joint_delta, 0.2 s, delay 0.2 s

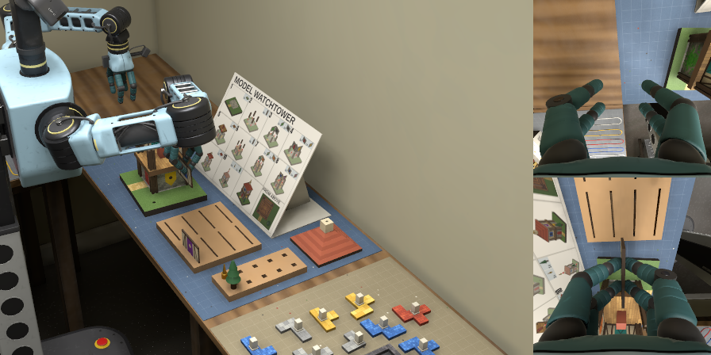R joints 106 32 -108 118 -82 76 77, 379 -70 151, 1 -1 -100, -100 -9 -1, 0, tips 19 -5 130, 19 8 130, -19 7 131, -19 -6 130. L joints 120 91 -113 136 -85 96 -43, 329 319 190, 0 0 -100, 5 -100 0, 50, tips 19 33 131, 19 -33 131, -19 -33 131, -19 33 131. Torso joints 691. Base. Camera -178 -1845 1305, 34 77 -54, 91 -41 0

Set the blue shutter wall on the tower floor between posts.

R540314598420596549629501t500529478i500459464m500458462r500541463 L500501500500500500499501t500500501i500500500m500501500r500499500 B500500500
